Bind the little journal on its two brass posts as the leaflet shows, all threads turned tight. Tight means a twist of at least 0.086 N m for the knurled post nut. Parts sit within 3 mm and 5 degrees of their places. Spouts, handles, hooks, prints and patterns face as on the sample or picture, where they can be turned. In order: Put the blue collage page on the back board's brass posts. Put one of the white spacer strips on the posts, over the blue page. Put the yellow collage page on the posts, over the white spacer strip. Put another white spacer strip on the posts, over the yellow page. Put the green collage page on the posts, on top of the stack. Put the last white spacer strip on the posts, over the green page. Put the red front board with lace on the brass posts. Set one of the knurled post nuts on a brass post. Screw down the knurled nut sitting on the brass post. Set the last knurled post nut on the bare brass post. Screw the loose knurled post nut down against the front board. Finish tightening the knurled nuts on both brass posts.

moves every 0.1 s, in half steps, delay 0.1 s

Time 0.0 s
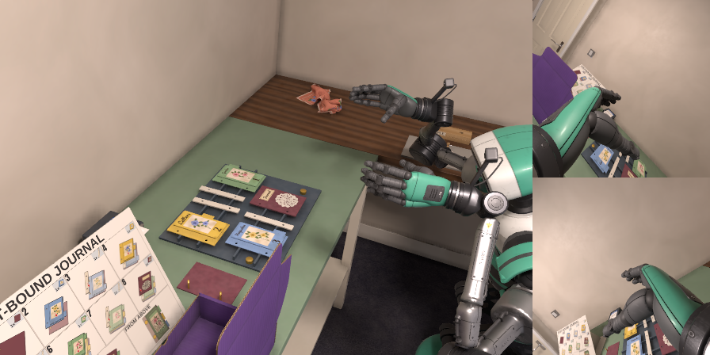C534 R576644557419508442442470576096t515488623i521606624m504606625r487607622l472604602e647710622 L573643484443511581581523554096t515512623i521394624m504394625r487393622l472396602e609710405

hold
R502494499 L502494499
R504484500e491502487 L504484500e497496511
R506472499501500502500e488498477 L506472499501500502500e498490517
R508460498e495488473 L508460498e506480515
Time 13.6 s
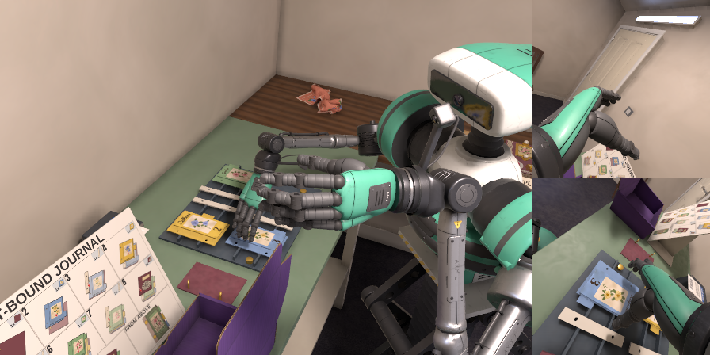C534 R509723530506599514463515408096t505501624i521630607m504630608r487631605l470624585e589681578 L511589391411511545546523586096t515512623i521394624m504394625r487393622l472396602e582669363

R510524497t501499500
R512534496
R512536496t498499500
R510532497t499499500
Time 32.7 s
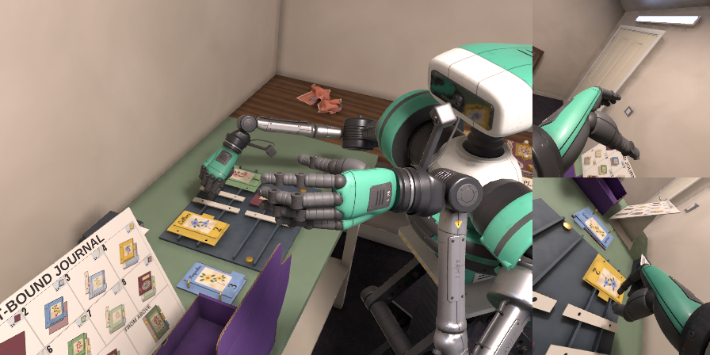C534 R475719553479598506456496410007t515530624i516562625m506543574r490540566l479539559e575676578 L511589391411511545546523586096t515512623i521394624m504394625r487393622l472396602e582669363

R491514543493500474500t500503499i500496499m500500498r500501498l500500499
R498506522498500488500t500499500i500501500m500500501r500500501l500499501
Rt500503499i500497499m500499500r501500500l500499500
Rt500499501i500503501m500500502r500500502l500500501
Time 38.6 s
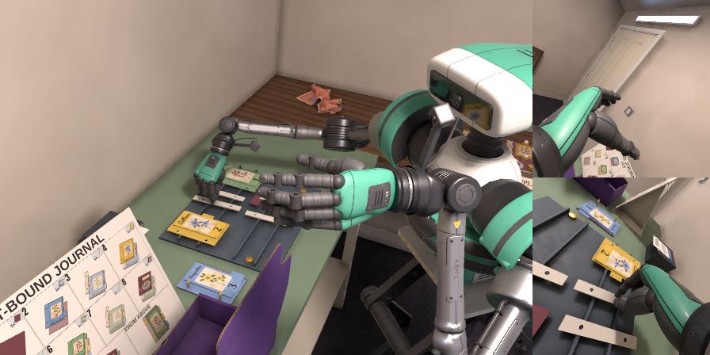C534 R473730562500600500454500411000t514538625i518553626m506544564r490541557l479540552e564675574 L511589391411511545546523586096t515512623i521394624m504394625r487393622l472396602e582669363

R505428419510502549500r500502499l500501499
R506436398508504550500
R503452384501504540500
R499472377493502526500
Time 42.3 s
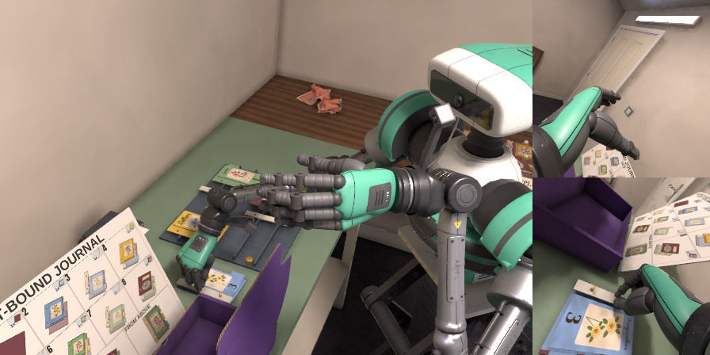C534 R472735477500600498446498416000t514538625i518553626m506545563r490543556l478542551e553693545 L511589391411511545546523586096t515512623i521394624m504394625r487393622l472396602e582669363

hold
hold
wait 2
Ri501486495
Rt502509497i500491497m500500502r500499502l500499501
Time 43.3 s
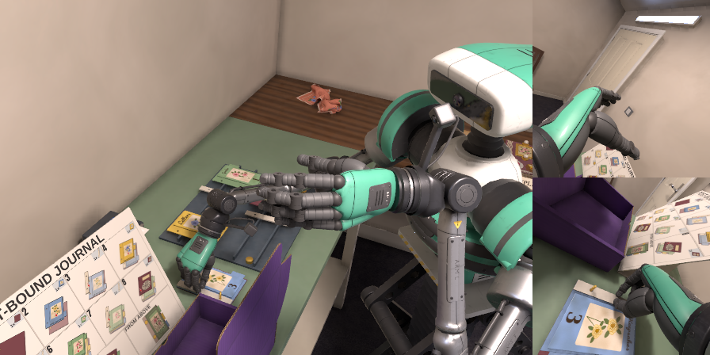C534 R472735477500600498446498416000t515537624i517554625m506544569r490542560l478540555e554693544 L511589391411511545546523586096t515512623i521394624m504394625r487393622l472396602e582669363

Rr500500502
Rr500499503l500500501
hold
hold
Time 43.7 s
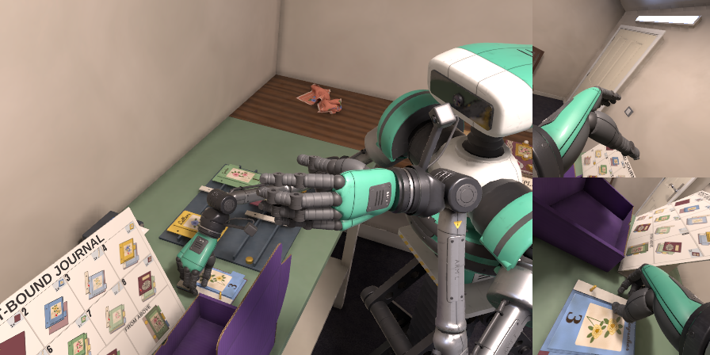C534 R472735477500600498446498416010t515529624i515564625m506544574r490540565l479539559e554693544 L511589391411511545546523586096t515512623i521394624m504394625r487393622l472396602e582669363

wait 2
R502496499
R502492499
R501486502
R501466502
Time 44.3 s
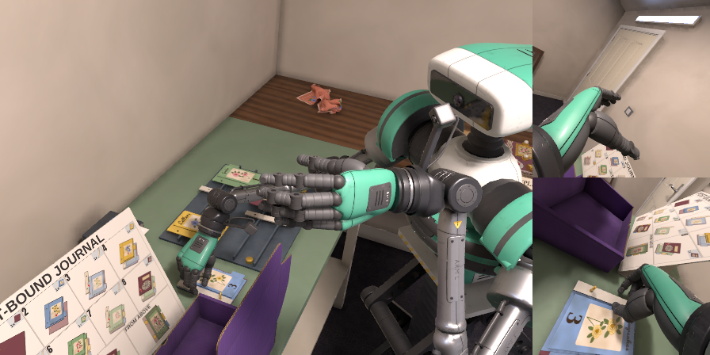C534 R472735477500600498446498416010t515529624i515564625m506544574r490540566l479539559e554693544 L511589391411511545546523586096t515512623i521394624m504394625r487393622l472396602e582669363

R503446505
R507434519
R514432531
R514444531
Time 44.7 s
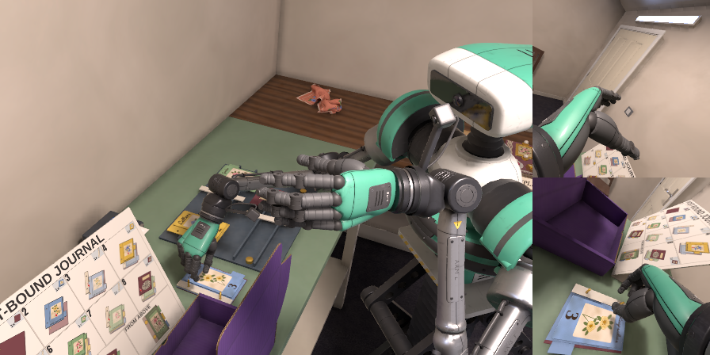C534 R473725479499600498446498416010t515529624i515564625m506544574r490540566l479539559e553691547 L511589391411511545546523586096t515512623i521394624m504394625r487393622l472396602e582669363

R511458526
R507478514
hold
hold
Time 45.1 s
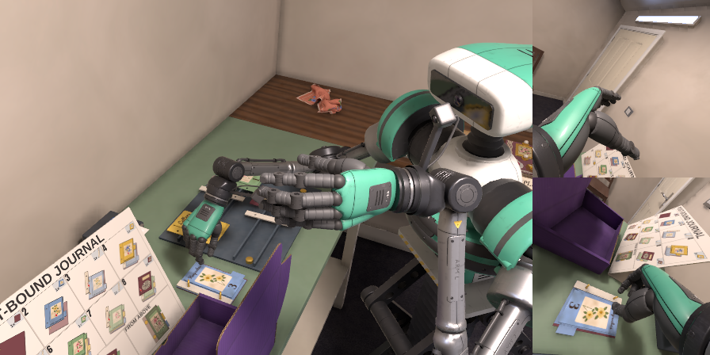C534 R475716484500600498446498416010t515529624i515564625m506544574r490540566l479539559e553688552 L511589391411511545546523586096t515512623i521394624m504394625r487393622l472396602e582669363

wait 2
Rt500493502i499511501m499501505r500500502
Rt498471502i499533498m498510523r499502516l501499505
Rt499452494i499552489m497545540r497523541l499507529
Rt500445482i502548485m496577530r495564545l494541545
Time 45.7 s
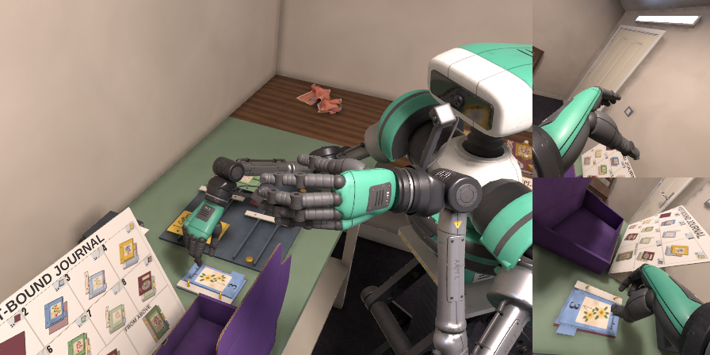C534 R475716484500600498446498416026t515520626i514577626m506545582r490540570l479539560e553688552 L511589391411511545546523586096t515512623i521394624m504394625r487393622l472396602e582669363

Rt500462482i507533485m499574510r496581524l488578525
Rt499480486i507517490m502546493r500567498l490575499
Rt501493493m502517493l496545482
Rr502513493l501516486
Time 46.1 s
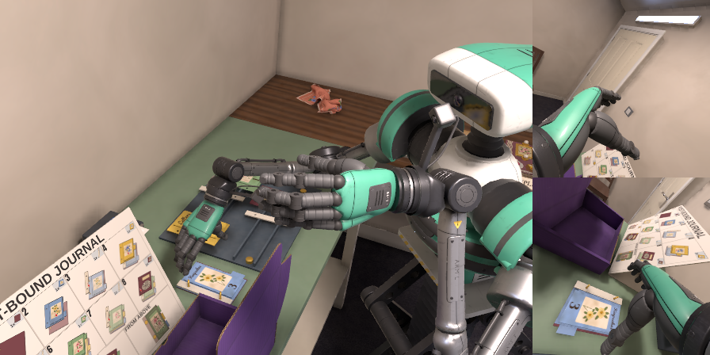C534 R475716484500600498446498416096t514466609i520627610m503626611r486618612l469608599e553688552 L511589391411511545546523586096t515512623i521394624m504394625r487393622l472396602e582669363

Rt497503504l502506493
Rt497507506
Rt496511508
Rt495512507
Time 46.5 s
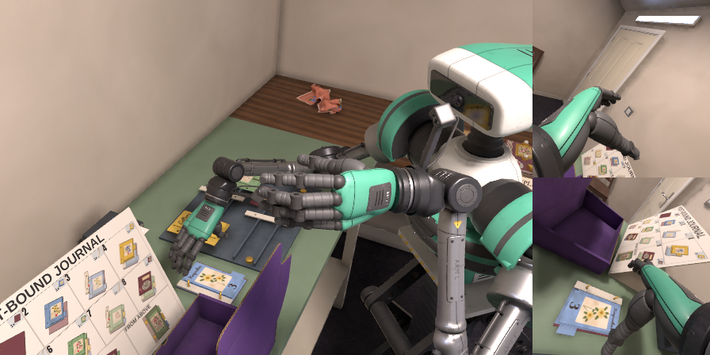C534 R475716484500600498446498416096t512467610i521630607m504630608r488630605l470623586e553688552 L511589391411511545546523586096t515512623i521394624m504394625r487393622l472396602e582669363

Rt497511507
Rt498509505
Rt498508504
Rt495507503
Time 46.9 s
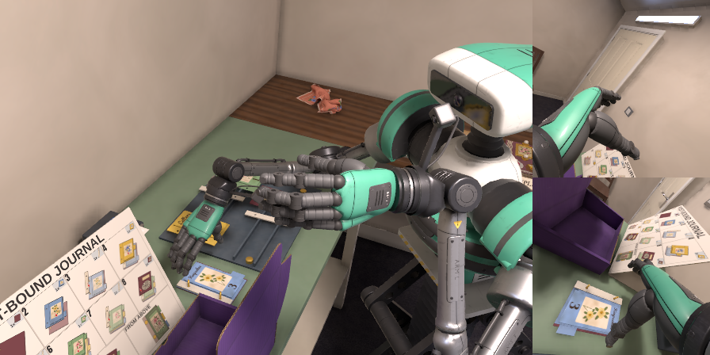C534 R475716484500600498446498416096t508480618i521630607m504630608r488630605l470623586e553688552 L511589391411511545546523586096t515512623i521394624m504394625r487393622l472396602e582669363

hold
Rt494504501
Rt494503500
hold
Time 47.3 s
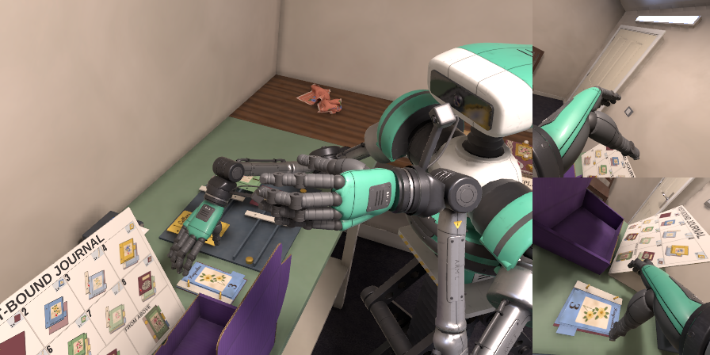C534 R475716484500600498446498416096t503488621i521630607m504630608r488630605l470623586e553688552 L511589391411511545546523586096t515512623i521394624m504394625r487393622l472396602e582669363

Rt497501500
R499498503
R500498513500500509500
R500496527499498521500
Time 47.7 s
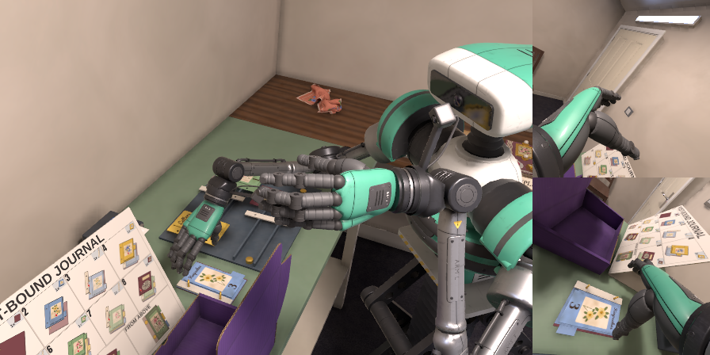C534 R475716484500600498446498416096t498490621i521630607m504630608r488630605l470623586e553688552 L511589391411511545546523586096t515512623i521394624m504394625r487393622l472396602e582669363

R502496551498496535500
R502494573498492544500
R501492594505492540500
R496494606513492529500
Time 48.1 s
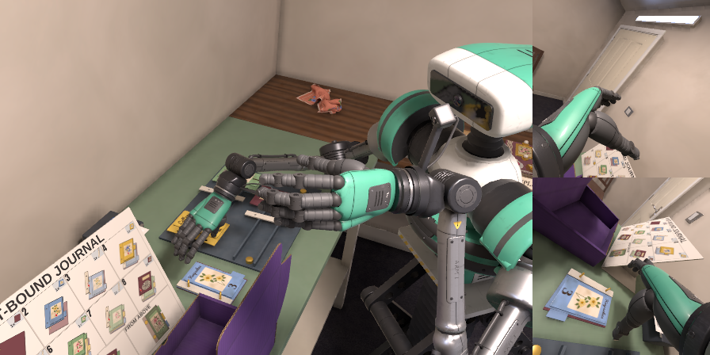C534 R474715494478597496450485415096t498490621i521630607m504630608r488631605l470623586e563688562 L511589391411511545546523586096t515512623i521394624m504394625r487393622l472396602e582669363

R493498612518492513500e533464551
R489502614521490498500
R488512608519492481500
R486522599514494470500
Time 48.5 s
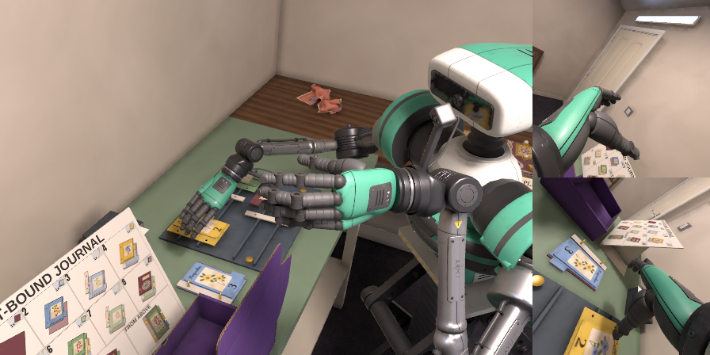C534 R473715517466594505457490410096t498490621i521630607m504630608r488631605l470623586e571681574 L511589391411511545546523586096t515512623i521394624m504394625r487393622l472396602e582669363

R486532586507494458500
R486534573505494453500
R490528550502496461500
R495520530501498472500
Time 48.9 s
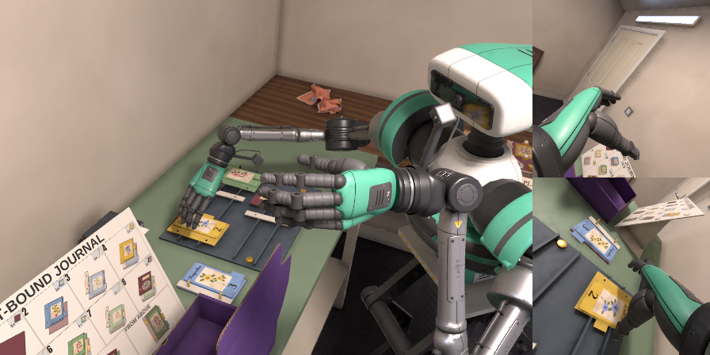C534 R471720534488599510461505408096t498490621i521630607m504630608r488631605l470623586e562675573 L511589391411511544546523586096t515512623i521394624m504394625r487393622l472396602e582669363

R498510514502500486500
hold
hold
hold
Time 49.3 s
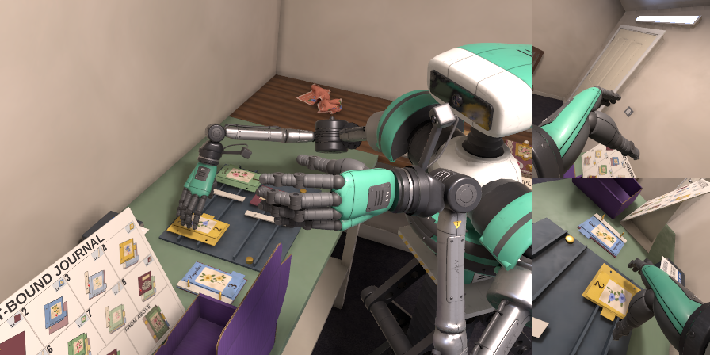C534 R471724540505599511464512408096t498490621i521630607m504630608r488631605l470623586e556675569 L511589391411511545546523586096t515512623i521394624m504394625r487393622l472396602e582669363

R500506500
R500516500
R500528500
R501536502
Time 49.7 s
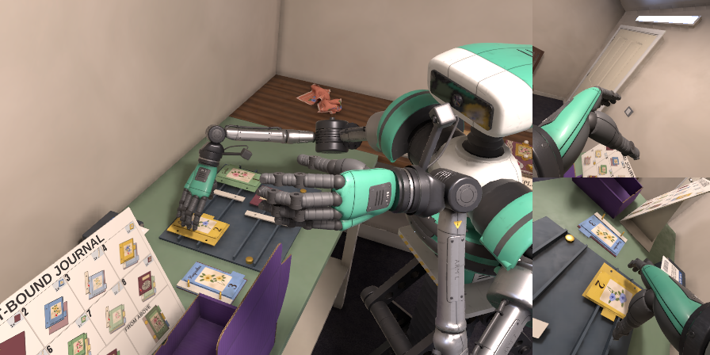C534 R471725540505599512464512408096t498490621i521630607m504630608r488631605l470623586e556675569 L511589391411511545546523586096t515512623i521394624m504394625r487393622l472396602e582669363

R500536500
R500532500
R500526500
R500522500
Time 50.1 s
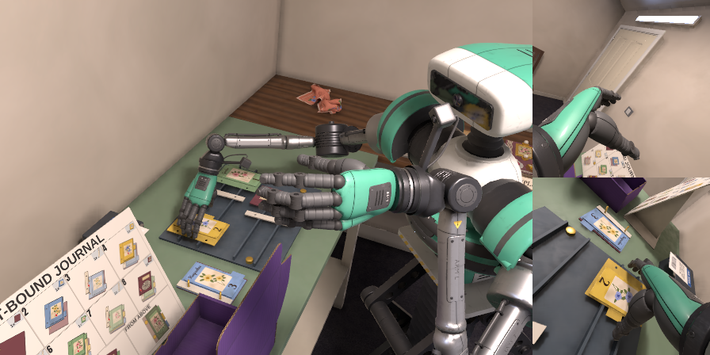C534 R471732540505599512464512408096t498490621i521630607m504630608r488631605l470623586e556677567 L511589391411511545546523586096t515512623i521394624m504394625r487393622l472396602e582669363

R500518500
R502514499
R502512499
R500508500
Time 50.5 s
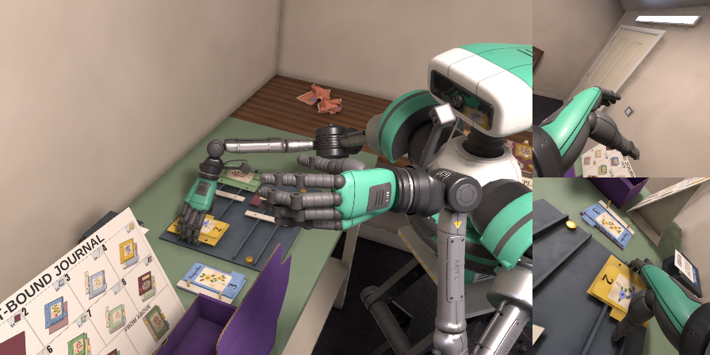C534 R471737540505599512464512408096t498490621i521630607m504630608r488631605l470623586e556679566 L511589391411511545546523586096t515512623i521394624m504394625r487393622l472396602e582669363

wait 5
R500498500
hold
hold
Rt500499500
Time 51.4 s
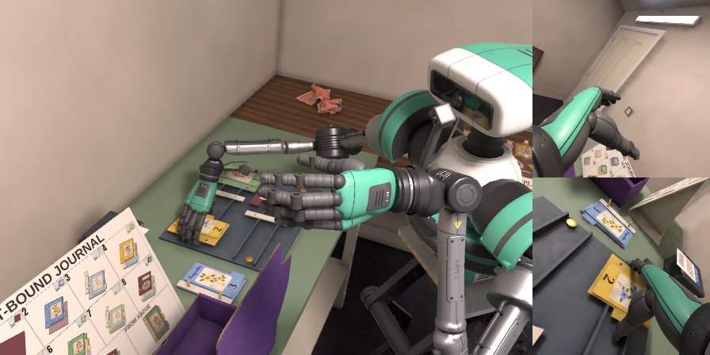C534 R471738540505599512464512408096t498489621i521630607m504630608r488631605l470623586e556679566 L511589391411511545546523586096t515512623i521394624m504394625r487393622l472396602e582669363

hold
Rt501508503
Rt500508503
Rt500508502
Rt501508502
Rt501508502
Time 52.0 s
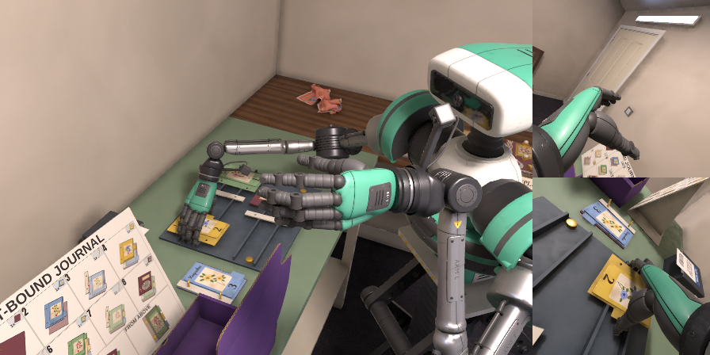C534 R471738540505599512464512408096t498497623i521630607m504630608r488631605l470623586e556679566 L511589391411511545546523586096t515512623i521394624m504394625r487393622l472396602e582669363

Rt502508502
Rt501508502
Rt500508501
Rt500508501
Rt501508501
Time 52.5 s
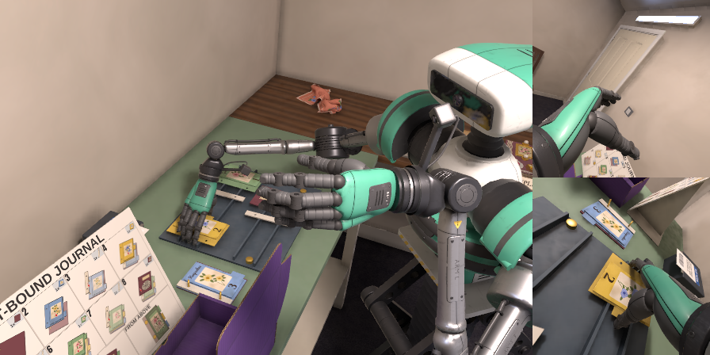C534 R471738540505599512464513408096t499504625i521631606m504631608r488631605l470623586e556679566 L511589391411511545546523586096t515512623i521394624m504394625r487393622l472396602e582669363

Rt502508501
R500498500i500498501
R500496500
R500484500
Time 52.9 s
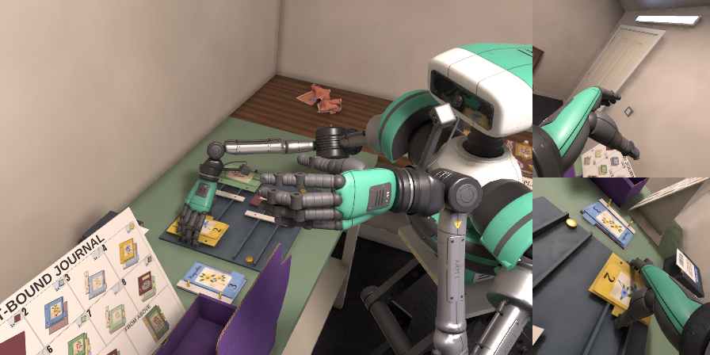C534 R471738540505599512464513408096t500505625i521632606m504631608r488631604l470623586e556679566 L511589391411511545546523586096t515512623i521394624m504394625r487393622l472396602e582669363

R501468497501500502500
R503444487502502512500
R507428469502502521500
R511426443503502528500
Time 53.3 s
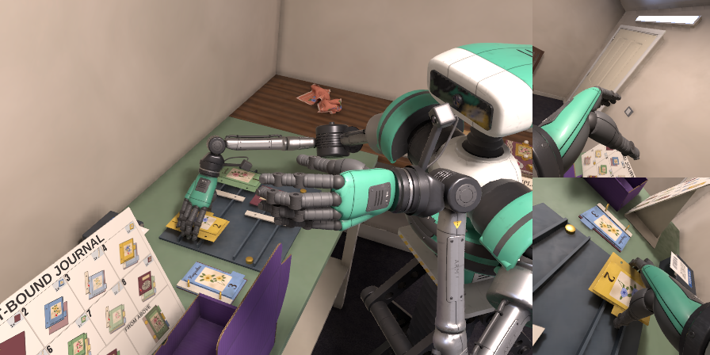C534 R471731539501599512463512408096t500506625i522632605m504632608r488631604l470623586e558677568 L511589391411511545546523586096t515512623i521394624m504394625r487393622l472396602e582669363

R511436418501502529500
R509468401498502517500
R505504401496502500500
R501538414498502483500
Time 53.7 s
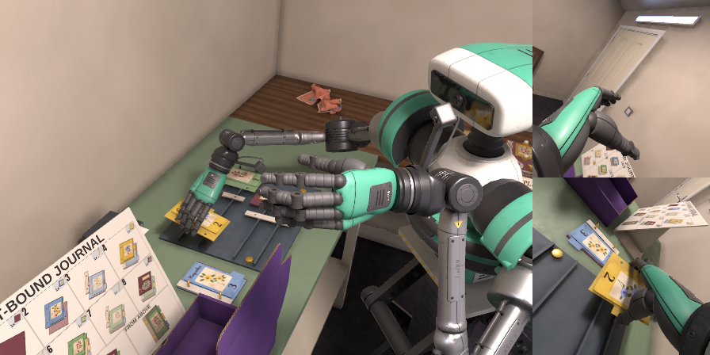C534 R472719524484598513460506409096t500506625i522632605m504632608r488631604l470623586e563677572 L511589391411511545546523586096t515512623i521394624m504394625r487393622l472396602e582669363

R497554434500502473500
R498548454500502473500
R500534470500500482500
R501516488500500491500
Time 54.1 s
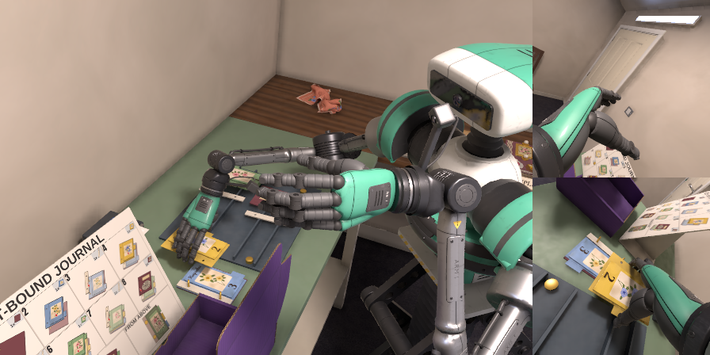C534 R472728509500599513459512409096t500506625i522632605m504632608r488631604l470623586e555682561 L511589391411511544546523586096t515512623i521394624m504394625r487393622l472396602e582669363

hold
hold
hold
R500500500
hold
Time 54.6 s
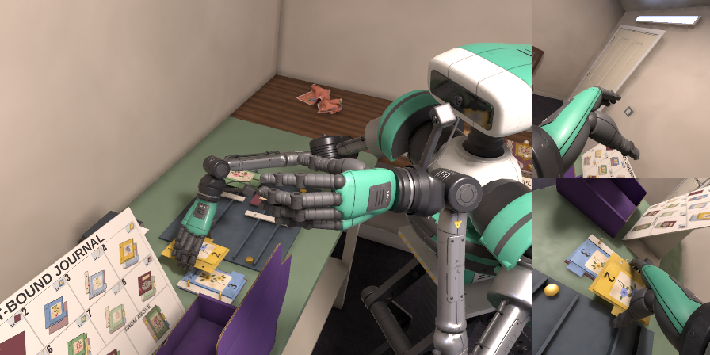C534 R473730507504599513460513409096t500506625i522632605m504632608r488631604l470623586e553683559 L511589391411511545546523586096t515512623i521394624m504394625r487393622l472396602e582669363

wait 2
R509498491
R517500480
R528500463503500501500
R537502449
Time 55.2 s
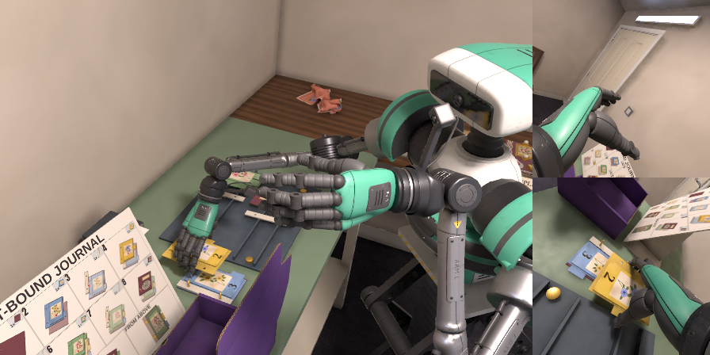C534 R474730505503599513460513409096t500506625i522632605m504632608r488631604l470623586e554683559 L511589391411511545546523586096t515512623i521394624m504394625r487393622l472396602e582669363

R541502445503500501500
R540502448
R532504458
R523506470500500500500
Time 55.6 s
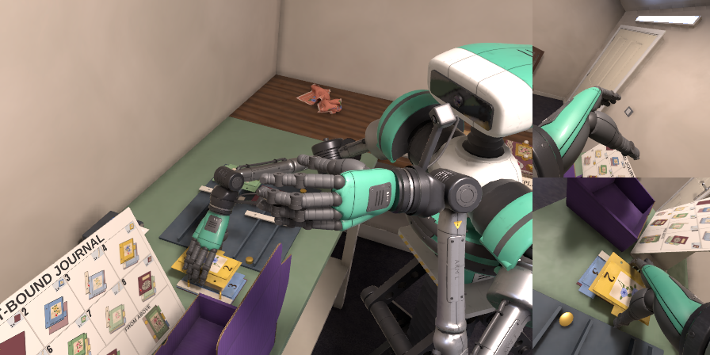C534 R482731495503599515460515410096t500506625i522632605m504632608r488631604l470623586e556686558 L511589391411511545546523586096t515512623i521394624m504394625r487393622l472396602e582669363

R511508486
R504510495
R500512500
R500514500
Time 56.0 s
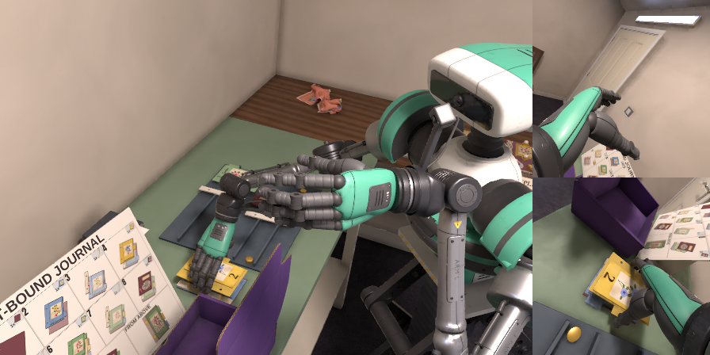C534 R485732491503599515460515410096t500506625i522632605m504632608r488631604l470623586e557687558 L511589391411511545546523586096t515512623i521394624m504394625r487393622l472396602e582669363

R500514500
R500516500
R500518500
R500520500
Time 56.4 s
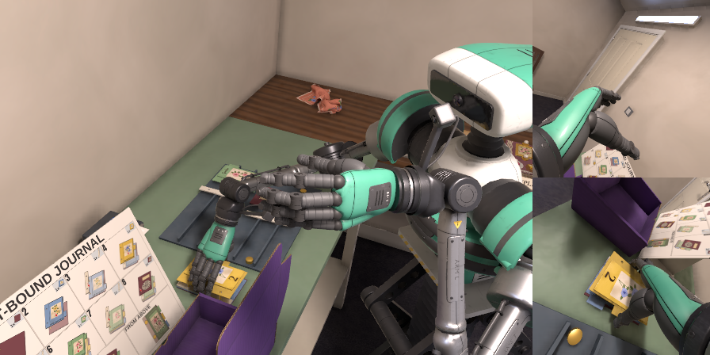C534 R485736491503599515460515410096t500506625i522632605m504632608r488631604l470623586e557688557 L511589391411511545546523586096t515512623i521394624m504394625r487393622l472396602e582669363

R500516500
R501512502
R501508502
hold
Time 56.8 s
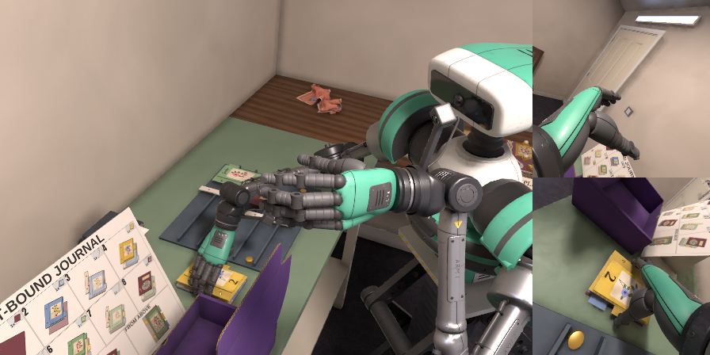C534 R485738491502599514460514410096t500506625i522633604m504631608r488632604l470623586e558689557 L511589391411511545546523586096t515512623i521394624m504394625r487393622l472396602e582669363

Ri500496503
Ri500497502
R500504500504500498500t500505501i500498502
Rt500502500i500499501r500499500l500500499
Rt500499500i500500501r500500501
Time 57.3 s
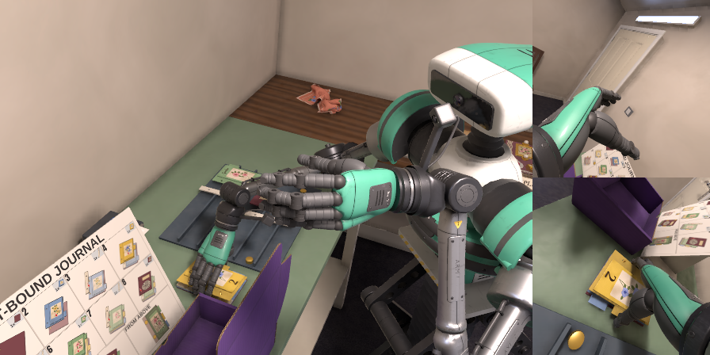C534 R485739491502599514460513410096t500506625i522633604m504631608r488632604l470623586e558689557 L511589391411511545546523586096t515512623i521394624m504394625r487393622l472396602e582669363

Rt500499500i500499501r500500501l499502498
R499502498t500499500i500499501r500500501l499503496
Rt500498500r500499500l499504495
R499498498t503489497i500497502
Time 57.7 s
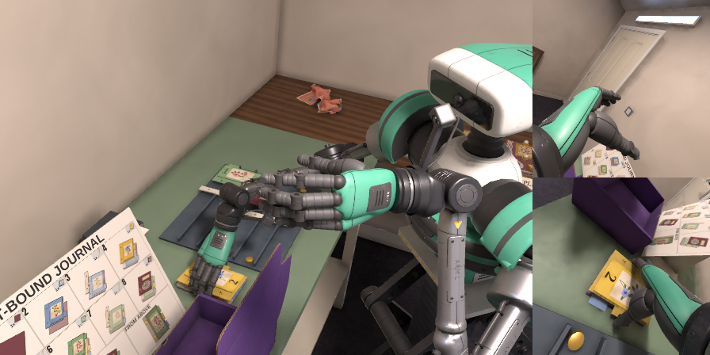C534 R485739491503599514460514410096t500504624i522635603m504631608r488632604l470623586e558689556 L511589391411511545546523586096t515512623i521394624m504394625r487393622l472396602e582669363

R499490498t508473490i500496503l499502498
R499480498t508467485i500496503
R499464498t510473485
R499448498t507484490
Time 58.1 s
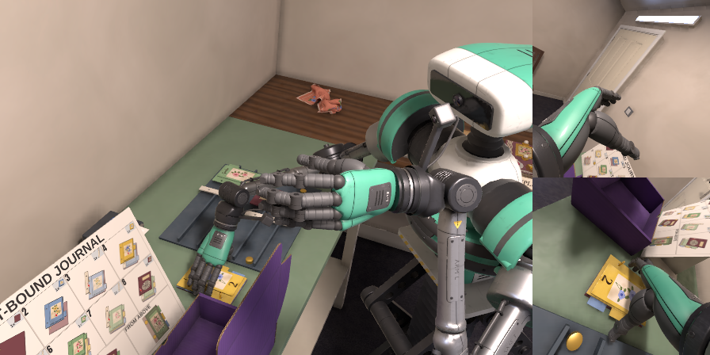C534 R485737490503599515460515410096t507480616i521631606m504631608r488631604l469625583e557688556 L511589391411511545546523586096t515512623i521394624m504394625r487393622l472396602e582669363

R500428500t505493495
R500420500t503497498
R502428499
R502448499
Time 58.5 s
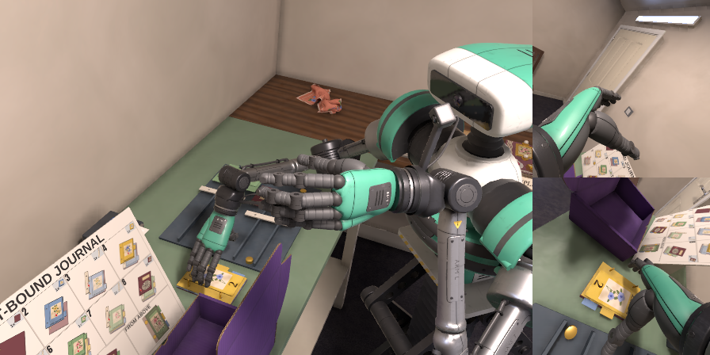C534 R485724490503599515460515410096t514464607i521630607m504631608r488631604l469625583e554685558 L511589391411511545546523586096t515512623i521394624m504394625r487393622l472396602e582669363

R500472500
hold
hold
hold
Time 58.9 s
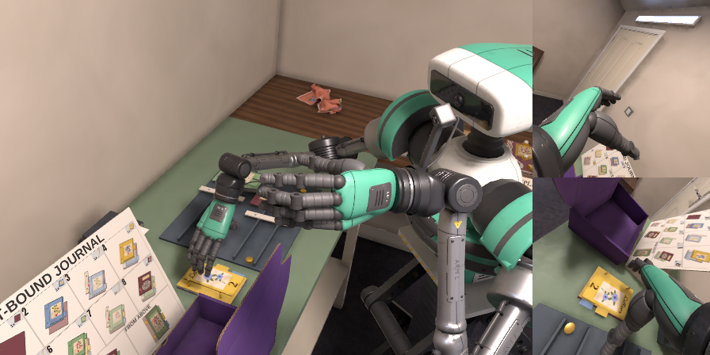C534 R485717490503599515460515410096t515464606i521630607m504631608r488631604l469625583e553683558 L511589391411511545546523586096t515512623i521394624m504394625r487393622l472396602e582669363

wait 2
Rt500502502i499497503m500492503r500498501
Rt500508508i496490509m499461507r499481508l501492509
Rt501516513i495481514m500428490r500434503l504459523
Rt501520513i495480513m502427467r501418477l508424507
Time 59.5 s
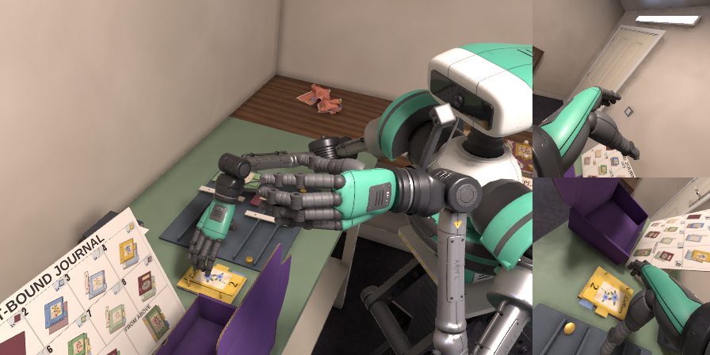C534 R485717490503599515460515410096t515468611i519624613m503605615r487619610l469621589e553683558 L511589391411511545546523586096t515512623i521394624m504394625r487393622l472396602e582669363

Rt500516509i497485508m503454460r503435454l509425471
Rt500510505m502483474l506457457
Rt500504502r501494480l503489471
hold
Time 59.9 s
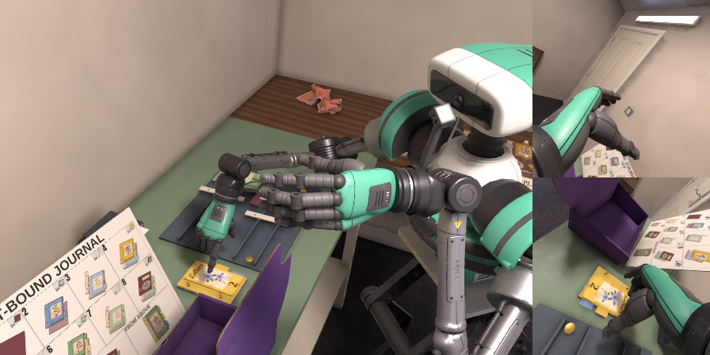C534 R485717490503599515460515410073t515487623i515606623m506544575r490540569l478539567e553683558 L511589391411511545546523586096t515512623i521394624m504394625r487393622l472396602e582669363

Rr500500498l501500498
Rt499501500i500497501l500500496
R501498511499500507500t499506501i500487502
R500496527497500515500t500511501i500482502
R502496555495502530500t500515501i500485501
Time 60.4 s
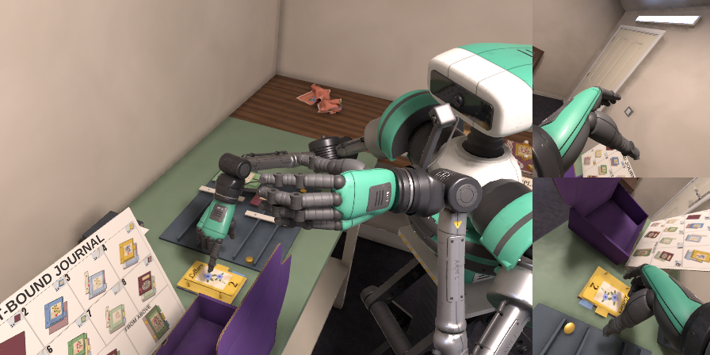C534 R485717490503599515460515410070t515489623i515604624m506543575r490540566l479539561e553683559 L511589391411511545546523586096t515512623i521394624m504394625r487393622l472396602e582669363

R502494587493502547500t500513500i500488500
R502492605493500551500t500512500i500489500e603440607
R502492607496500545500t500513500i500489500e599444582
R498494609500500531500t500513500i500488500e587466550
